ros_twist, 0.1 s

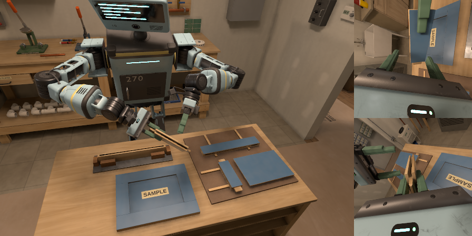R 593 15 287, 34 80 -49, 66 -57 -48, 19. L 596 98 304, 59 -43 -68, -70 15 -70, 72. Base. Camera 1208 -77 869, -76 20 -62, 22 97 3

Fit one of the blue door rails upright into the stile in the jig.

right_twist: {linear: {x: -0.076, y: -0.116, z: -0.025}, angular: {x: -0.59, y: -0.04, z: 0.44}}
right_gripper: {position: 0.000}
left_twist: {linear: {x: -0.001, y: 0.037, z: -0.036}, angular: {x: 0.43, y: 0.15, z: -0.55}}
left_gripper: {position: 0.072}
cmd_vel: {linear: {x: 0.000, y: 0.000}, angular: {z: 0.00}}
